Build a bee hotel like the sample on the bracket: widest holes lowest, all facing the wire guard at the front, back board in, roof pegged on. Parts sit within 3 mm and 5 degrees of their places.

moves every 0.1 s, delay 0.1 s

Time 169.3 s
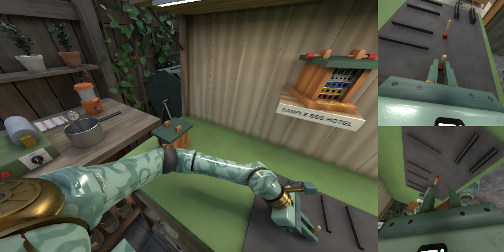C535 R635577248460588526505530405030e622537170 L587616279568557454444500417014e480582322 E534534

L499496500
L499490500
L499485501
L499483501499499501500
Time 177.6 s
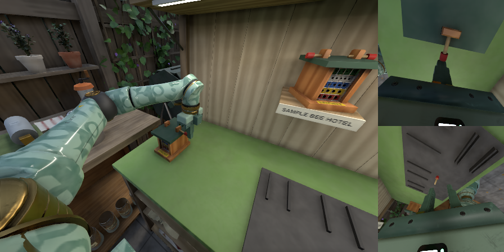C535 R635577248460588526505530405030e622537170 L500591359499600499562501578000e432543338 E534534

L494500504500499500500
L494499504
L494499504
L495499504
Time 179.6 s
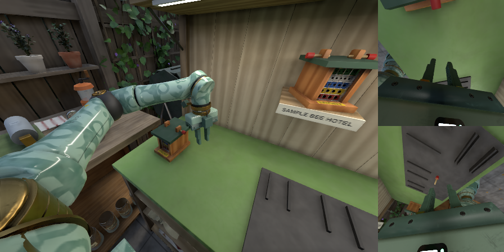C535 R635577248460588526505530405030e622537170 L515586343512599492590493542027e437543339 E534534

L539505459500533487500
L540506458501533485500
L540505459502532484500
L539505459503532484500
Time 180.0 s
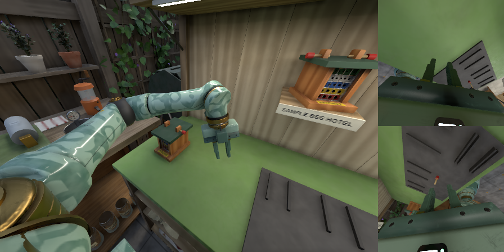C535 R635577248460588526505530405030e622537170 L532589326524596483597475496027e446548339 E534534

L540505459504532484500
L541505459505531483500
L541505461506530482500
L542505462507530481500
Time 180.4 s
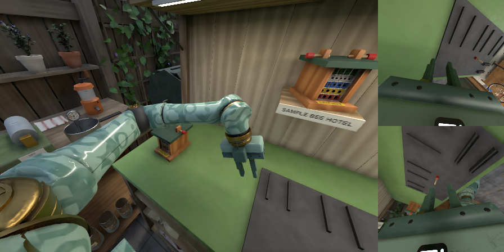C535 R635577248460588526505530405030e622537170 L549591309536590475576456452027e458554338 E534534

L544505464508529481500
L545505466509528480500
L545505467511527479500
L546504468512527478500
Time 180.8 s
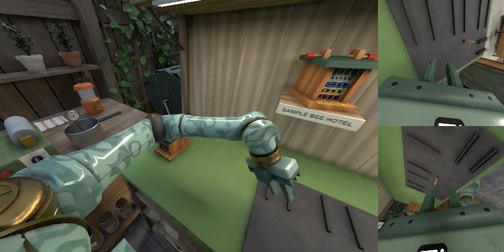C535 R635577248460588526505530405030e622537170 L567593293547581466534448422027e472560334 E534534

L546504469512526478500
L546505468513525478500
L547504469514524477500
L546504469515523476500
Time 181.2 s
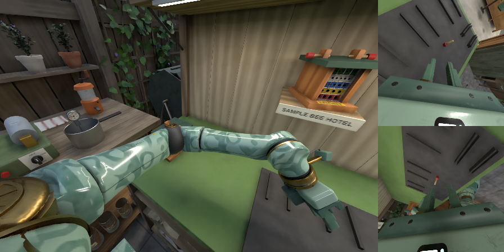C535 R635577248460588526505530405030e622537170 L587595280557571460486460409027e486564326 E534534

L544504471515521477500
L541503473515518478500
L533503478512514482500
L524503485509510487500
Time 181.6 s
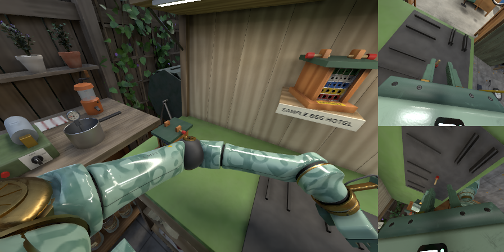C535 R635577248460588526505530405030e622537170 L605596267566560454451489414027e499568315 E534534

L513506492506505492500
L505509497503502496500
L501506500
L500502501
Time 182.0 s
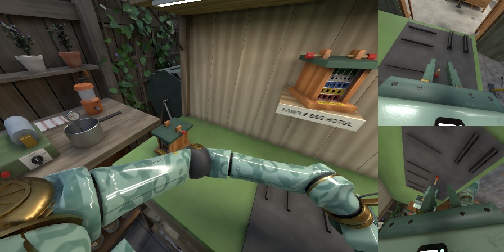C535 R635577248460588526505530405030e622537170 L610599264568557453444500417027e503570309 E534534

hold
hold
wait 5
L498505500
L498511500
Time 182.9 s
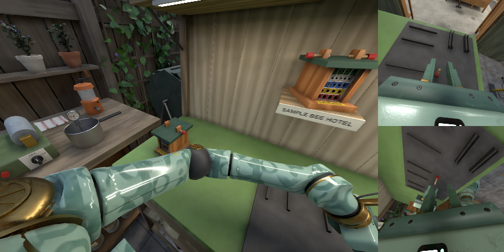C535 R635577248460588526505530405030e622537170 L610599264568557454444500417027e503571309 E534534

L499517499
L499521499500499500500
L499524500
L499524500500500500500
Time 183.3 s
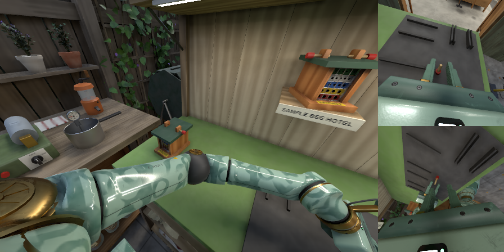C535 R635577248460588526505530405030e622537170 L610608264568557454444500417027e502574308 E534534

L499521499
L500516500
L500508500
L499502500
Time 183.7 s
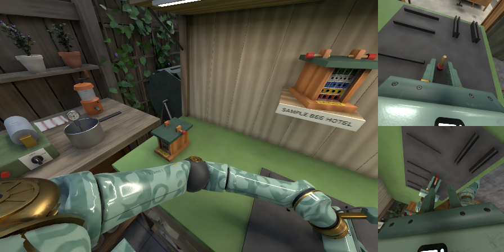C535 R635577248460588526505530405030e622537170 L610616264568557454444499417027e502579305 E534534

L499500500
hold
L500499500500500500473
hold
hold
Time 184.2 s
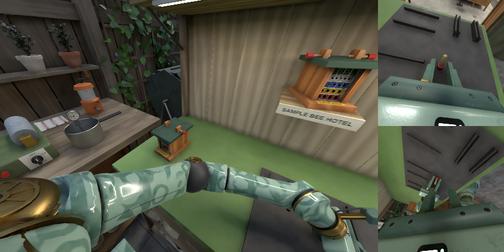C535 R635577248460588526505530405030e622537170 L610616264568557454444499417019e502579305 E534534

hold
hold
L499493500
L499486500
L497482501
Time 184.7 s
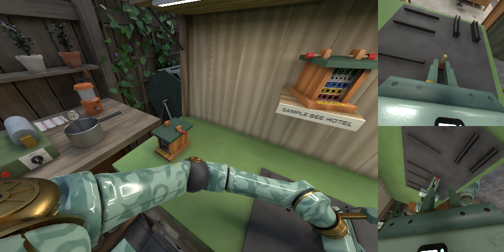C535 R635577248460588526505530405030e622537170 L610615264568557454444499417014e502579305 E534534

L494483504501500501500
L485486512503500504500
L474490521504500507500
L462491531506501509500
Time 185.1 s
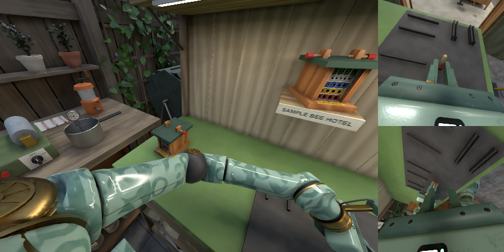C535 R635577248460588526505530405030e622537170 L607608267567559455445500417014e500574311 E534534

L454490538508501511500
L451489541509501513500
L450489541509501513500
L449488541509501513500
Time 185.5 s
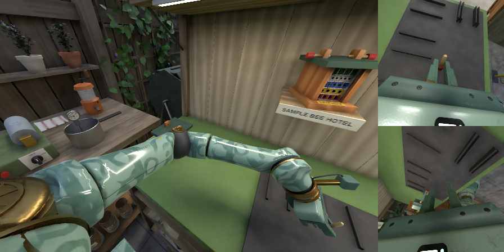C535 R635577248460588526505530405030e622537170 L589604282557573463444501417014e489564324 E534534

L448488542509501513500
L448488542509501514500
L448488542508500514500
L448487542509500514500
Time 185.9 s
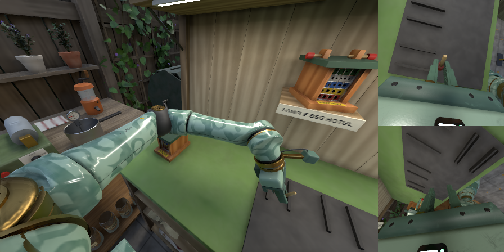C535 R635577248460588526505530405030e622537170 L568599299543586473443503418014e475551334 E534534

L448487542509501513500
L448487542509501513500
L448487542509501514500
L448487542509501514500
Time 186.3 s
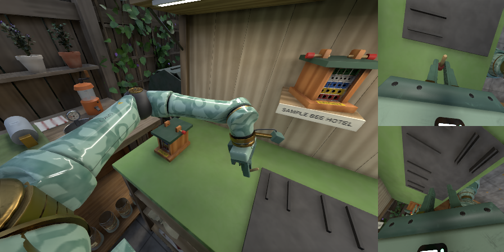C535 R635577248460588526505530405030e622537170 L546594318527595485442503418014e460539338 E534534

L448486543509500514500
L447486543509500514500
L447486543509501514500
L448486542509501514500
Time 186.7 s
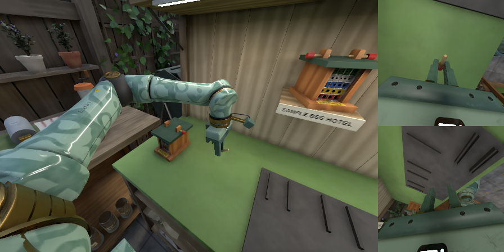C535 R635577248460588526505530405030e622537170 L525589336508600497441503419014e448529338 E534534

L448485542509500513500
L448485542509500513500
L447485543509501514500
L447484543509501514500
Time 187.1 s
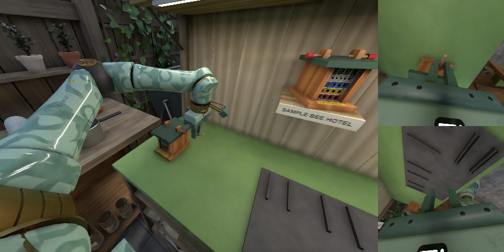C535 R635577248460588526505530405030e622537170 L503583354490599510440502420014e437521335 E534534

L448484542509500514500
L448484542509500514500
L448483543509500514500
L449484541508501513500e487498495
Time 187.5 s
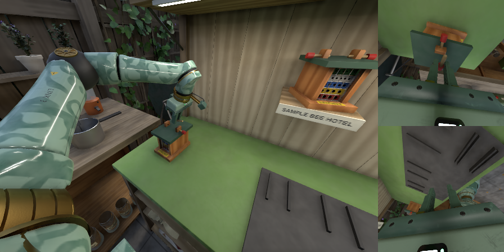C535 R635577248460588526505530405030e622537170 L482577372472593522439501421014e430516332 E534534

Re500497500 L452487538508501513500e489502497
L461499531507500511500e492507500
L472511523505500508500e496508502
L484526513
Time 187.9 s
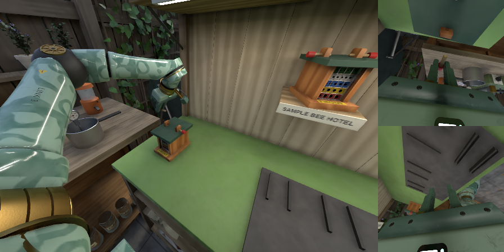C535 R635576248460588526505530405030e622536170 L463572387458585532439499421014e426515330 E534534

L493534506502501502500
L498531501
L500520500
L500509499
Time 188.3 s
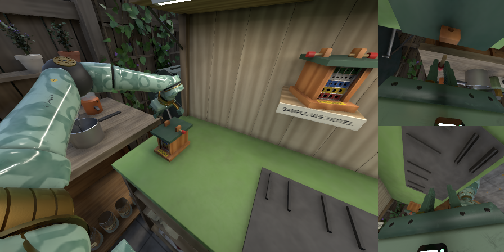C535 R635576248460588526505530405030e622536170 L458584391454582535438499421014e425521332 E534534

hold
hold
L500500500
hold
L502501498500499500500
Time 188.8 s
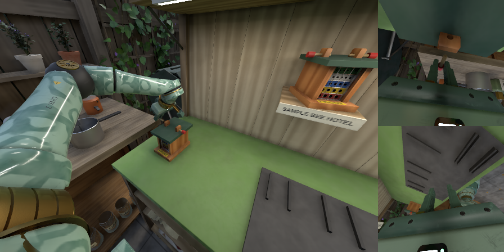C535 R635576248460588526505530405030e622536170 L458587391454582535438499421014e425522333 E534534

L504503497
L506505496
L507505495
L505505496
